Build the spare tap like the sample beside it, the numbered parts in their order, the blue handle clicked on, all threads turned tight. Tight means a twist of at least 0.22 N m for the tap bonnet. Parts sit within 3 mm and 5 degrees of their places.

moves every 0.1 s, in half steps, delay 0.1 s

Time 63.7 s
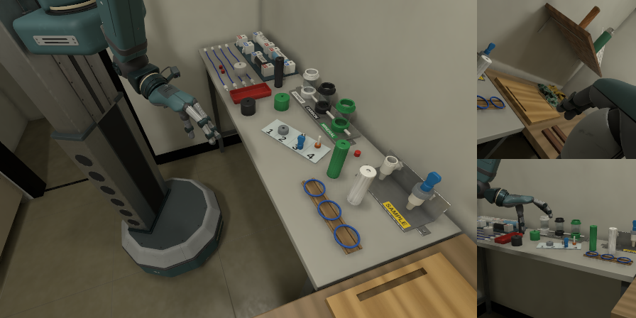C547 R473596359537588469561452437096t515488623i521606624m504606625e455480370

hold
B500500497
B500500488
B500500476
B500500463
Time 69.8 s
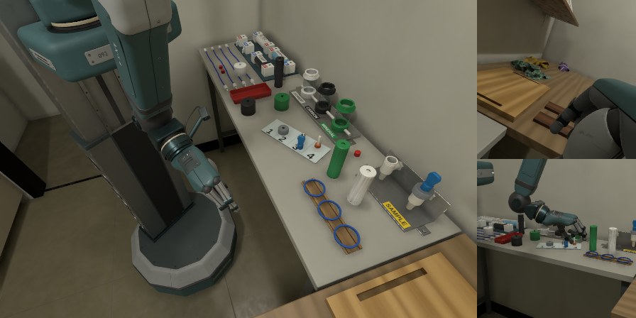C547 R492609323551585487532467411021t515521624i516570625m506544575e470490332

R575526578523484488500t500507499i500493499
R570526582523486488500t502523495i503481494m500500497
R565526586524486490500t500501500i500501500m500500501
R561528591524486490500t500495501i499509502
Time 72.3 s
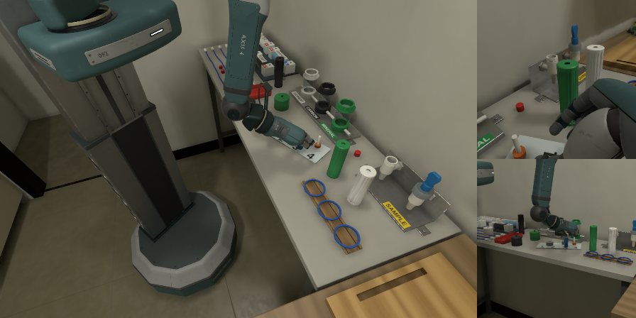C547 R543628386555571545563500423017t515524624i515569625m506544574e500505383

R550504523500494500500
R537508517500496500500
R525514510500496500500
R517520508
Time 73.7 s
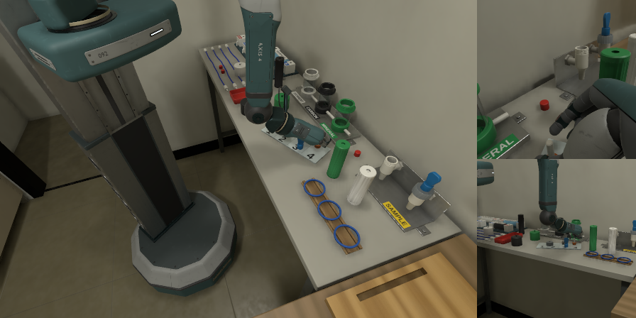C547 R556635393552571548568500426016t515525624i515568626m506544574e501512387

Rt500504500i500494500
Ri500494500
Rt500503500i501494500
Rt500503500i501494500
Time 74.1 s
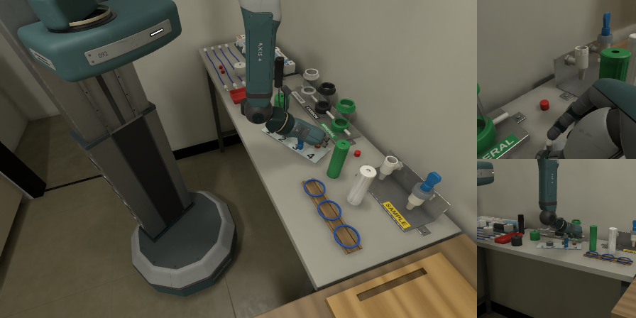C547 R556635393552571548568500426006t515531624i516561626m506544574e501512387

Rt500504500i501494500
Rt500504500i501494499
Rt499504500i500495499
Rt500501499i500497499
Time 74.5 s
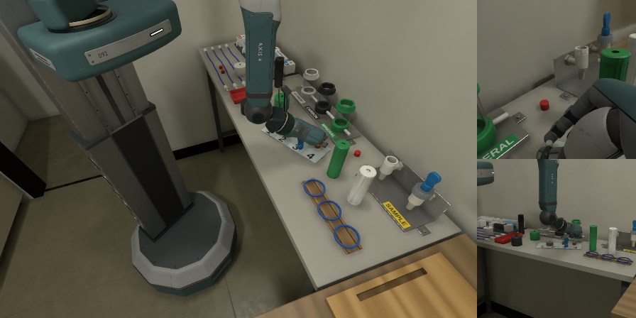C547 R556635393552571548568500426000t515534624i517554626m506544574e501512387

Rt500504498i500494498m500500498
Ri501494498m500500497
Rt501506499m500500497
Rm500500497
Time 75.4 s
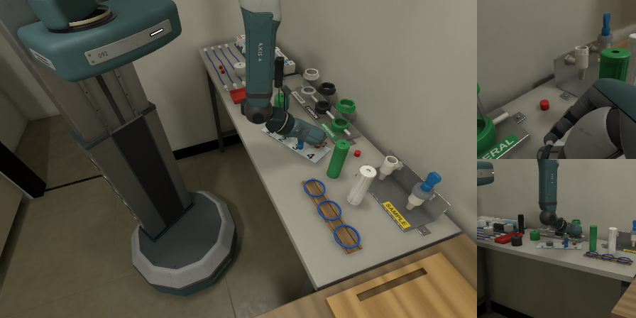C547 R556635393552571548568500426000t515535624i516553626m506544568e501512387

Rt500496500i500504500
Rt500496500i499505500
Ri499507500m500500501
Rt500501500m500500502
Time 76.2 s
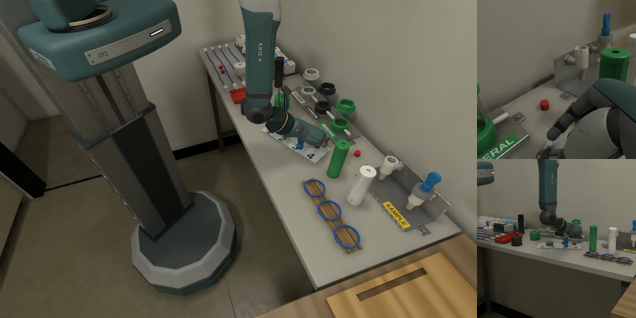C547 R556635393552571548568500426006t515531624i516561625m506544573e501512387

hold
Rt500505500i501494500
Rt500505500i501494500
Rt500502499i500497499
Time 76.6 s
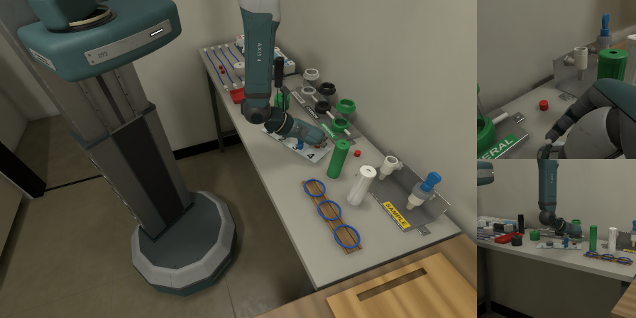C547 R555634393552571548568499427000t515535624i516557626m506544574e501512387

Rt500505498i501494497m500500498
Ri501494497m500500497
Rt501510498i501492497m500500497
Rm500500497
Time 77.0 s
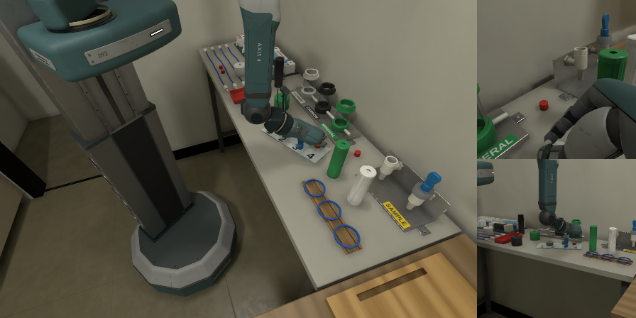C547 R555634393552571548568499427000t515536624i516555626m506544572e501512387

Rm500500497
Rt501507498i501492498m500500497
R500488500t501505498i501493498
R500466500
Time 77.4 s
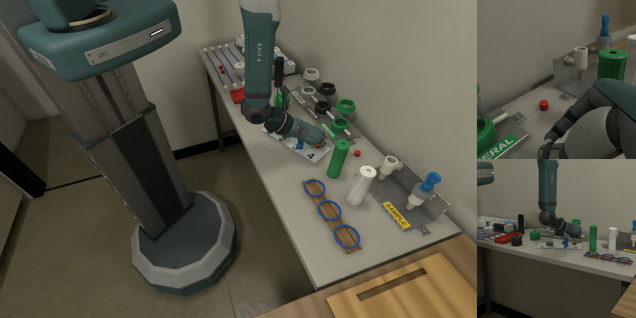C547 R555634393552570548568499427000t515537625i516556626m506544569e501512387

R501438497
R503420493
R511408484500504500500
R522404467501506502500
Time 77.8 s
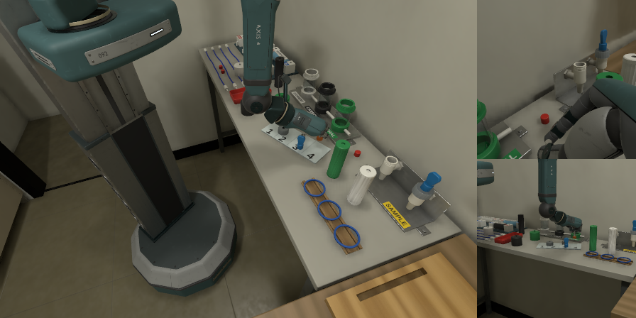C547 R555623392553571547568499426000t515536624i516555626m506544567e500501387

R532410452501510502500
R539418441500512500500
R546436429500512500500
R553458418500514500500
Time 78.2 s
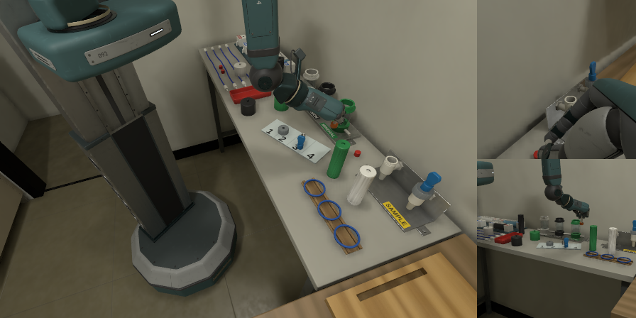C547 R560607385554571545564500423000t515536624i516555626m506544567e495483383

R556484409500514500500
R557506406500514500500
R553522411500514500500
R546530422500512500500
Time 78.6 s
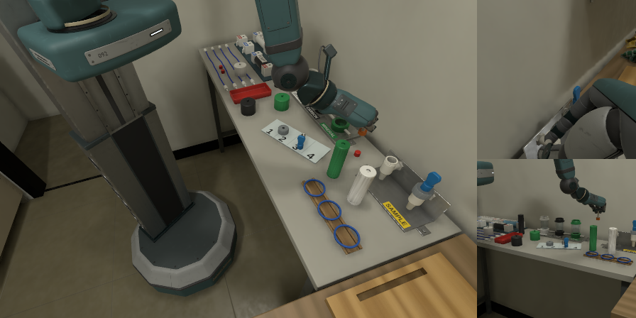C547 R573600365559571539555500416000t515536624i516555626m506544567e493483375

R535532438500508500500
R524530455500506500500t501507499i501493498
R513522471t501508498
Rt501507498i501494498
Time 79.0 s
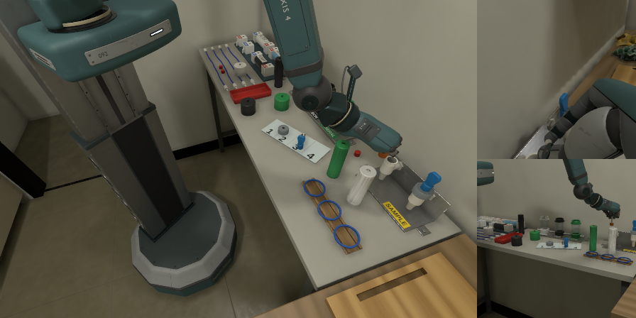C547 R581606352561571535549501413000t515536625i516555626m506544567e495492369

R499502494i501493498
hold
R499500498t501506499m500500501
R500500500500500500500
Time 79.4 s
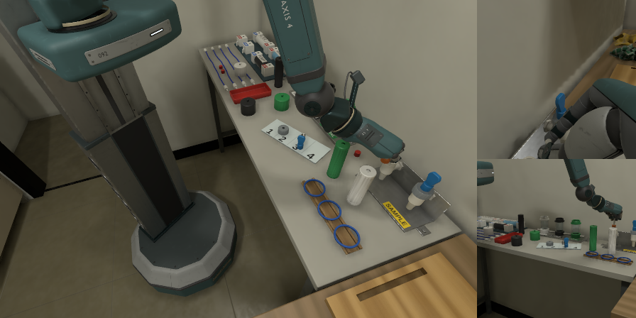C547 R582607351561571535549501413000t515537625i516555626m506544567e495494369

hold
hold
hold
R515502509500498500500
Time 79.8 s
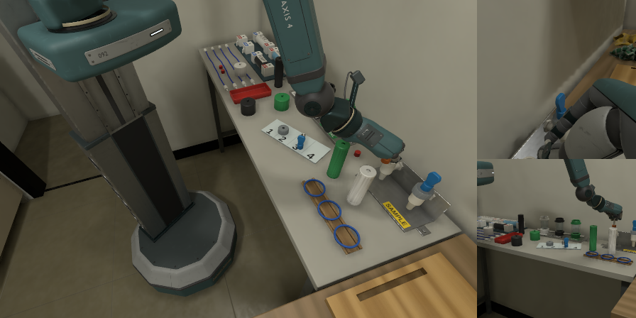C547 R582607351561571535549501413000t515537625i516555626m506544568e495494369

R532504520499496498500
R538506523499494498500
R533504519
R519508512500496500500
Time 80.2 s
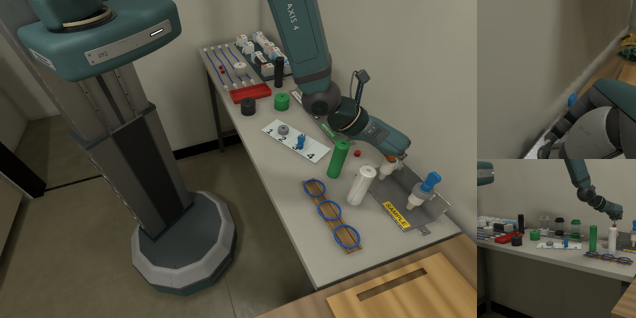C547 R587608354561571536551500414000t515537625i516555626m506544568e496497370

R510512505
R504516502
R501518502
R500516500
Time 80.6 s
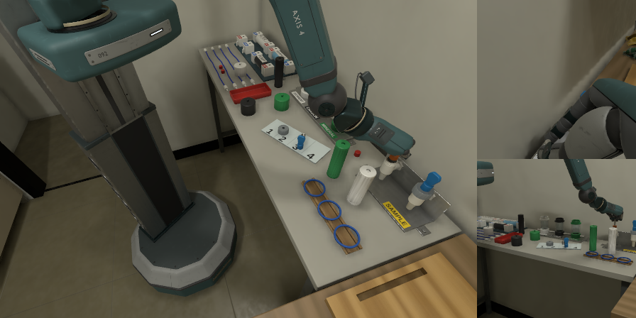C547 R590611356560571537552500415000t515537625i516555626m506544568e497500371

R499518498
R499520498
R500524500
R500524500
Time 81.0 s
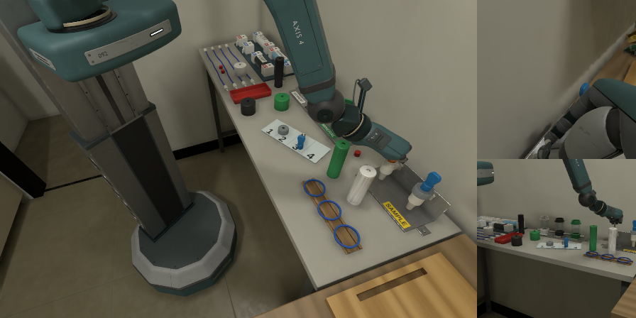C547 R590614356560571537552500415000t515537625i516555626m506544568e498504371

R498524501
R499512498
hold
hold
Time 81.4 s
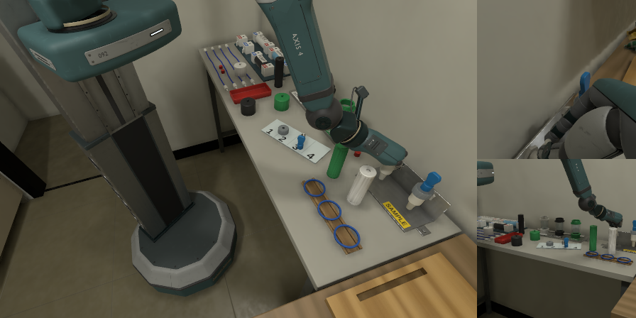C547 R590619356560571537552500415000t515537625i516555626m506544568e498508371

R500502500
hold
hold
Rt501505498i501495498
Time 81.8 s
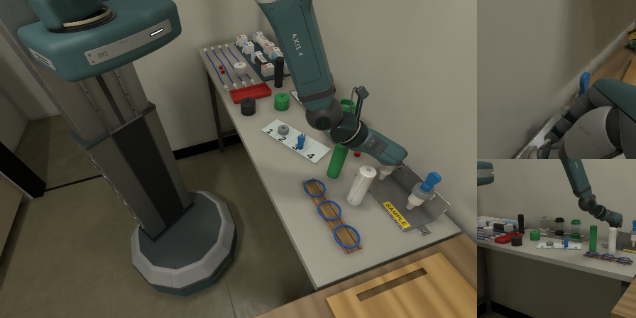C547 R590619356560571537552500415000t516537625i516555626m506544568e498508371

Rt500502500i500498500
Rt500499500i500501500
Rt500497500i500503500
Rt500495500i499505500
Rt500485499i499516498m500500502
Rt500489499i499513499m500499503
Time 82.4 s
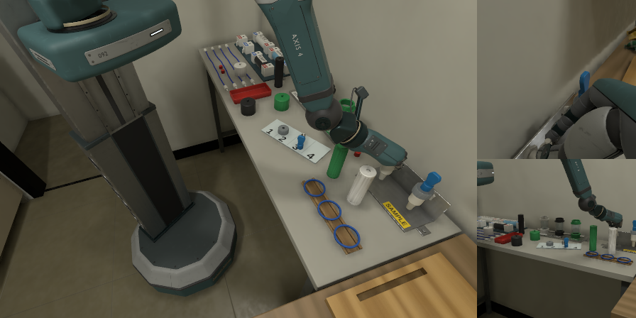C547 R590619356560571537552500415002t516534625i516558626m506544568e498508371

Rt500494499i500508499m500499504
hold
Ri500499500m500500502
Rm500501502
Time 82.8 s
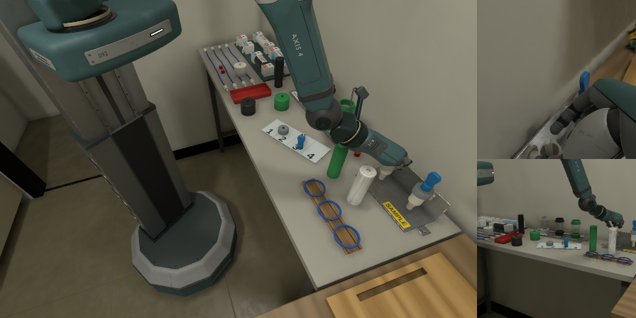C547 R590619356560571537552500415018t516524624i515570625m506543573e498508371

R500498500
R500496500
R496482505498498501500
R489468516498496501500
R476468541496490505500
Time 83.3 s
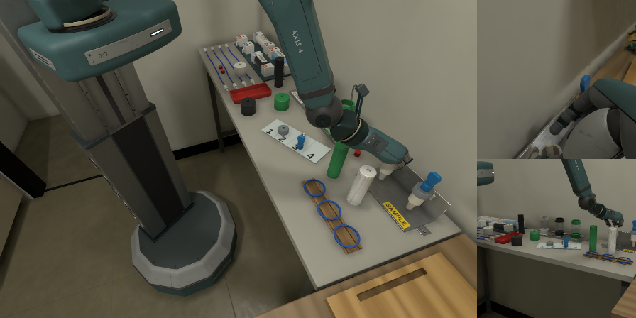C547 R589617356560571537553499415018t516524624i515569625m506544574e498506371

R462480564492484510500
R452492582490480514500
R447498589490476514500
R442504588489476512500
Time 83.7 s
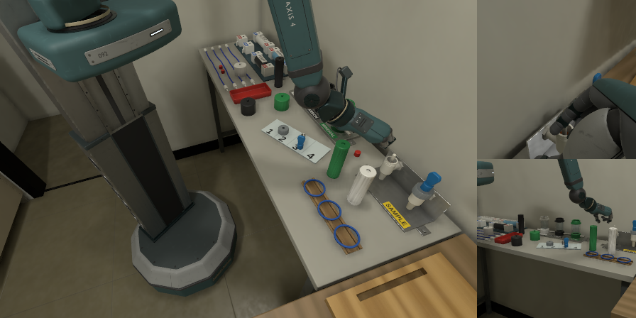C547 R581613370550577539563499422018t516524624i515569625m506544574e498496376

R437510584489476512500
R430520577489476512500
R423530566489478512500
R420538557490480511500
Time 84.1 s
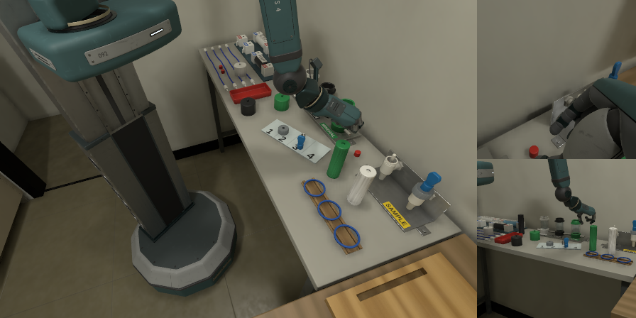C547 R566616386537584539575498434018t516524624i515569625m506544574e498490384

R420540550490482511500
R426538544492482510500
R435532540493484507500
R451524531494488506500
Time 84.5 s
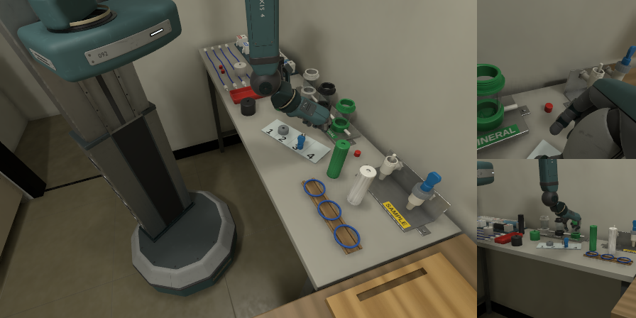C547 R552624394527589538582499443018t516524624i515569625m506544574e498492389

R464518522496490505500
R481510512
R492504505
hold
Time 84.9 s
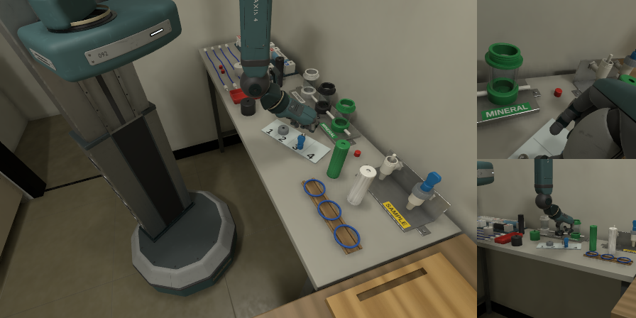C547 R543628399522590536586500449018t516524624i515569625m506544574e499494391

R500500500
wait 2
R506516510500498500500
R510532520500496500500
R512540523500494500500
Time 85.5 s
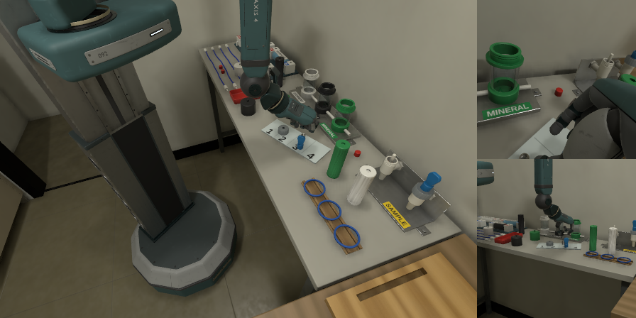C547 R543628399522590537586500449018t516524624i515569625m506544574e499495392

R510536520
R507532512500498500500
R504528507500498500500
R503528505
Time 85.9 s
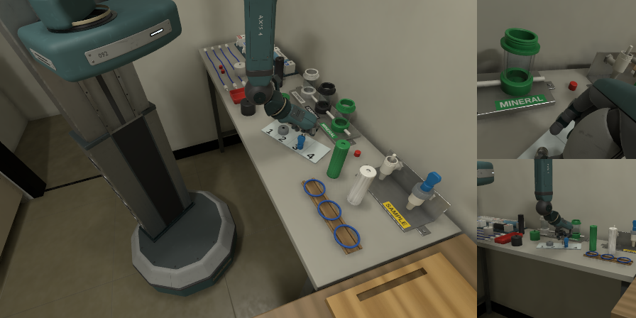C547 R546636403521590537588500452018t516524624i515569625m506544574e501502395

R502524503
R501514502
hold
hold
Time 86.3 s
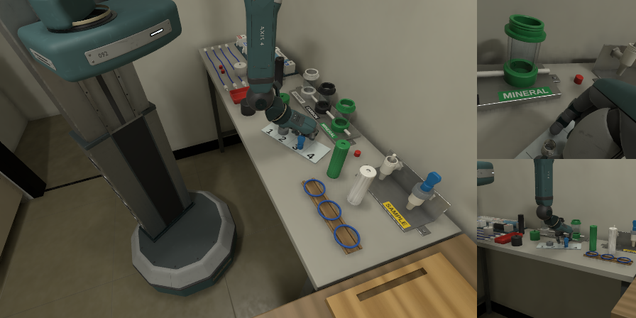C547 R546641404520590537588500452018t516524624i515569625m506544574e501507395

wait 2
R497500499
Rt500505500i500496500
hold
Ri500495500
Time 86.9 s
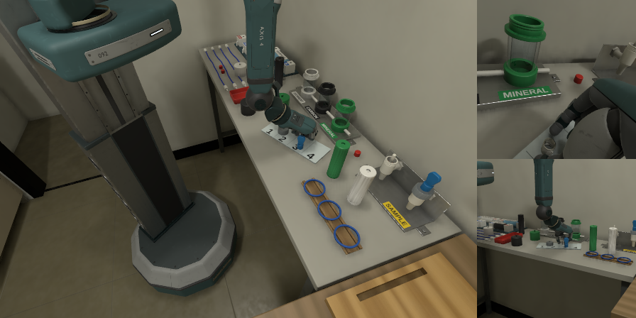C547 R546641404520590537588500452015t516526624i515568625m506544574e501507395

Rt500504500i500495500
Rt499504500i500495500
Ri500495500
Rt499504500i500495500
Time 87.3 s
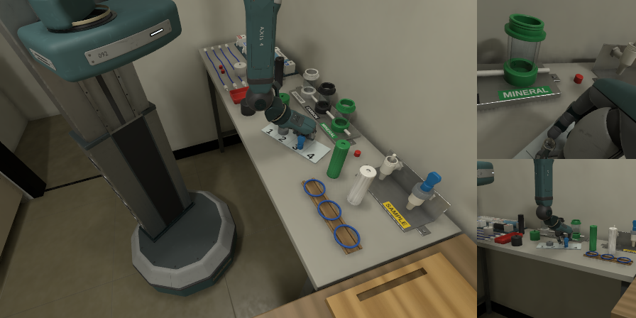C547 R546641404520590537588500452007t515531624i515562625m506544574e501507395

Rt500504500i501495500
Rt500501500i500498500
Rt501504498i501495498m500500499
R499498498t501505498i501494497m500500497
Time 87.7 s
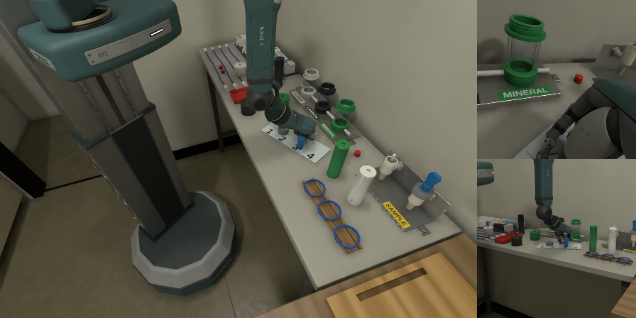C547 R546641404520590537588500452004t515532625i516559626m506544574e501507395

R499478498t501507498i501493498
R502454499m500500497
R508430495m500500497
R516420488500502500500m500500497
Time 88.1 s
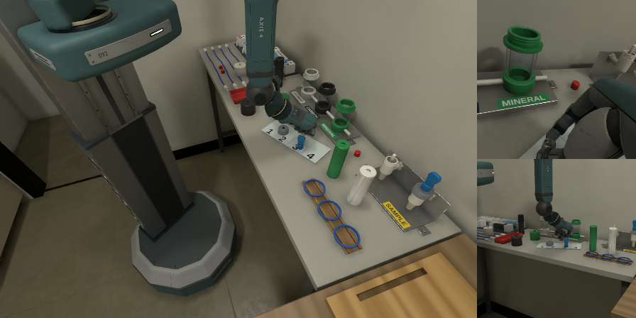C547 R546635404520591537588500452003t515533624i516558626m506544571e501503395

R539424471500506500500
R559436454501510502500m500500497
R575446442501512502500
R579454437500512500500
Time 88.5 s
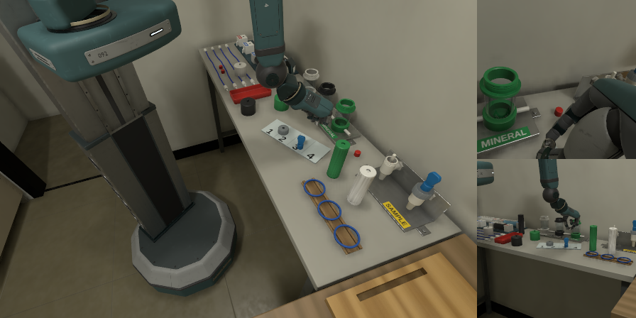C547 R555620397522591536585500448004t515533624i516558626m506544567e498489392

R577462431500512500500
R572466427500512500500
R566476417500514500500
R558486408499514498500
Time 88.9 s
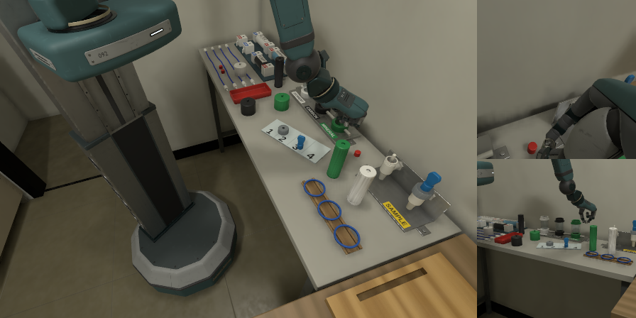C547 R571612383525591534580501440004t515533624i516558626m507544566e496486385

R549494401499514498500
R542498401499516498500
R534502406500514500500
R529504418500512500500
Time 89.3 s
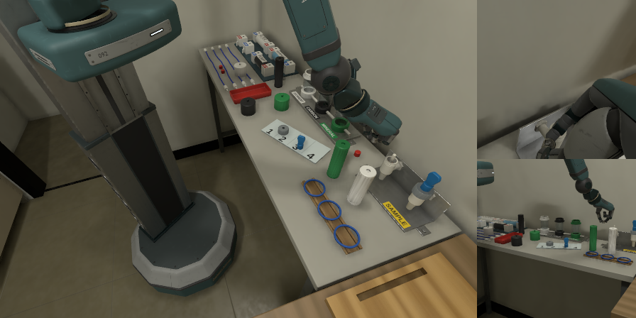C547 R582611363529590532574500432004t515533624i516558626m507544566e496491376

R522506437500508500500
R515508456499506498500
R507506477
R501502490
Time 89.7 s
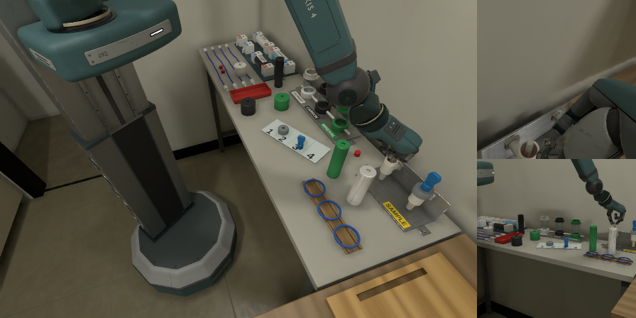C547 R586613353530591530570501428004t515533624i516558626m507544566e496496370

hold
hold
hold
R501500502
R506500506
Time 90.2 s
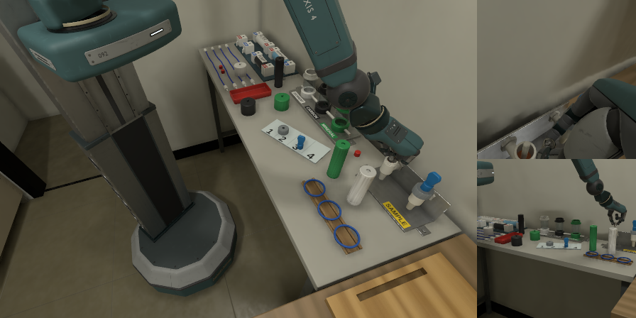C547 R586613351531591529570500428004t515533624i516558626m507544566e496497370

R507500507
R508500509500498500500
R507500507
R507500507500498500500
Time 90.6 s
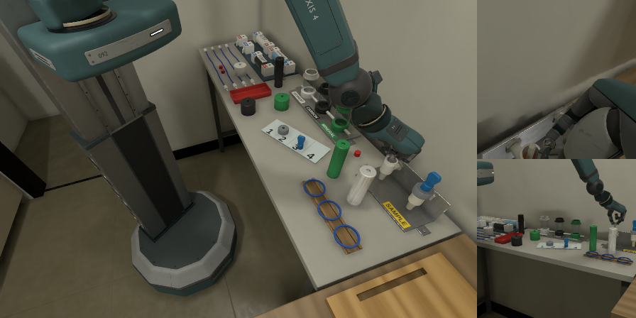C547 R588613353530591530570500429004t515533624i516558626m507544566e497498370

R507500507
R508500509500498500500
R508500509
R508500509
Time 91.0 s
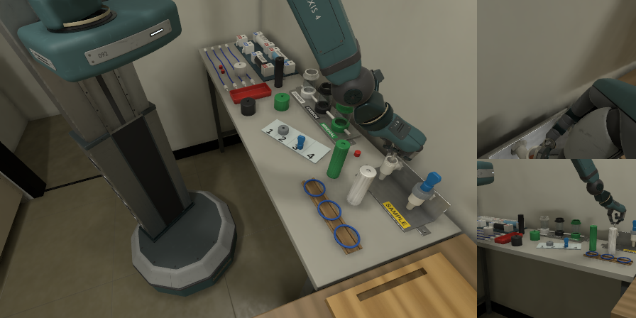C547 R589613355530591530571500430004t515533624i516558626m507544566e497498371

R506504506
R505508504
R501510502500500500500
R500510500
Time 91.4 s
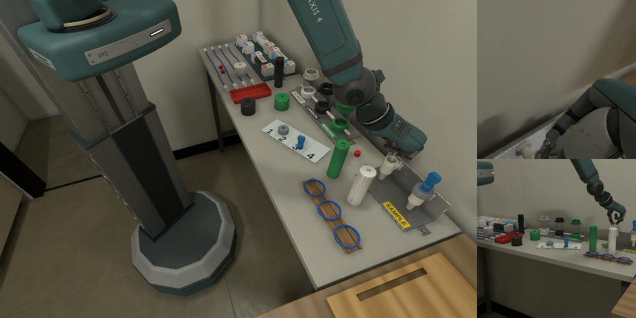C547 R590614356530590531571500430004t515533624i516558626m507544566e498500372

R500510500
R500510500
R500512500
R500512500
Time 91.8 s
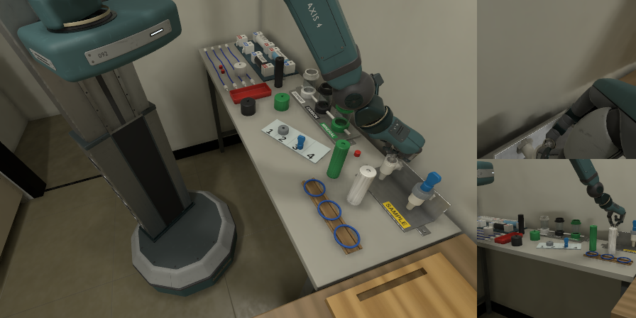C547 R590616356530590531571500430004t515533624i516558626m507544566e498502372

R500512500
R500510500
R500508500
hold
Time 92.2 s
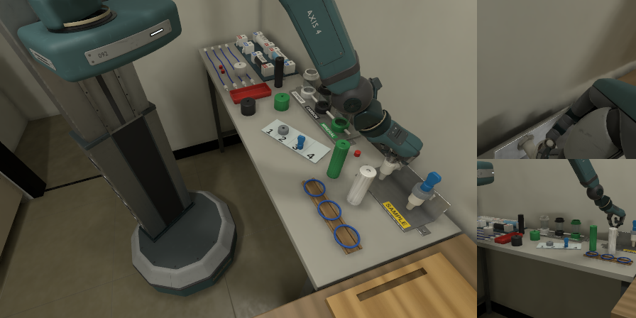C547 R590619356530590531571500430004t515533624i516558626m507544566e498504372

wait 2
Rt501503499i501497499
Rt500501500i500499500
Rt500498500i500502500
Rt500496500i499504500
Rt500491500i499511499m500500502
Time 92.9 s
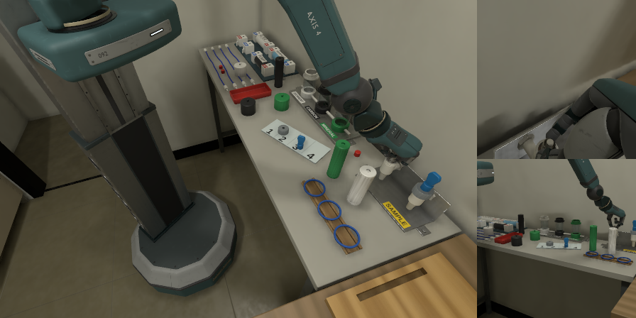C547 R590619356530590531571500430005t515531624i516559626m506544566e498505372

hold
Rt500497500m500500502
Ri500502500m500500502
Rm500500502
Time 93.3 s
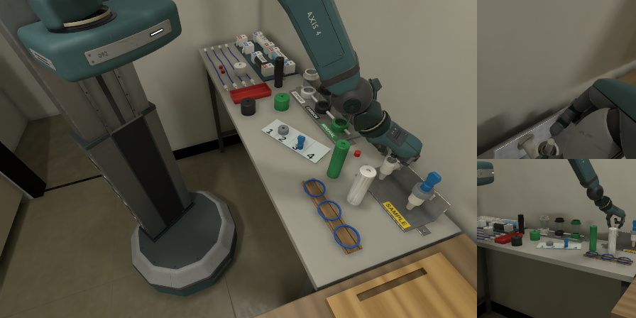C547 R590619356530590531571500430018t515524624i515569625m507544568e498505372

Rm500500502
R498488501m500500502
R495468503498498501500m500500502
R482458516497494502500t500487500i500512500m500500502
R464460537492486505500m500500502
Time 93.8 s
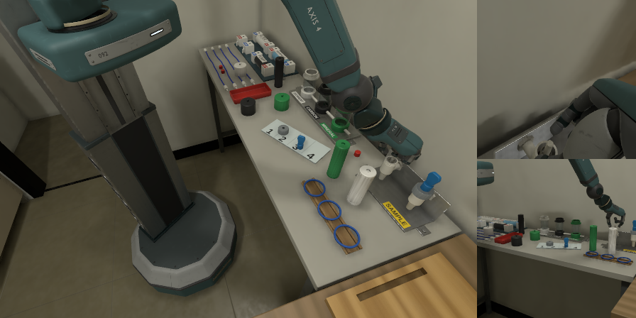C547 R590616356529591530572500430017t515525624i515570625m507544571e498502372

R445470555488478507500i500509500m500500502
R435480569485474507500
R429492575485472507500
R427498576485470507500
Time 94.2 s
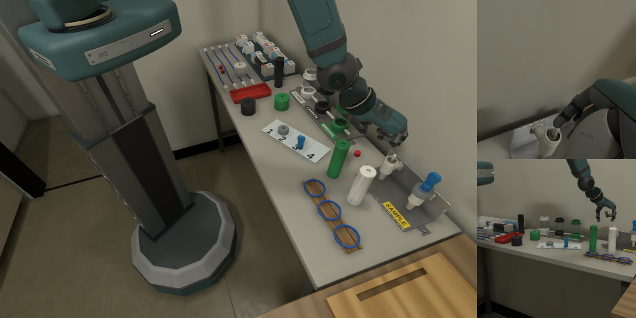C547 R580610366522594527580498441035t515512624i515581625m507544574e496489376

R428500578485470509500
R428500578486468508500
R430506577485468507500
R430514577485468507500
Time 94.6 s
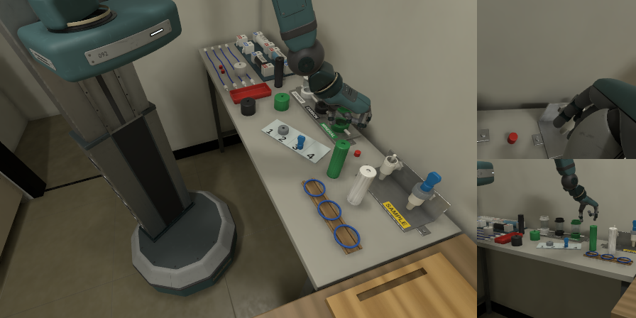C547 R564610381512597520591497460036t515512624i515581625m507544574e494480383

R430526574485468507500
R432536573487468506500
R436544571487468506500
R436546568487468506500
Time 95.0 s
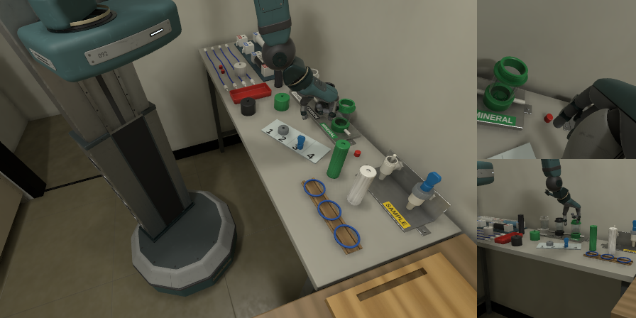C547 R549615395505599511598497482036t515512624i515581625m507544574e494479391

R440544563488470503500
R448540556489472502500
R457532545492478503500
R467524534494484501500
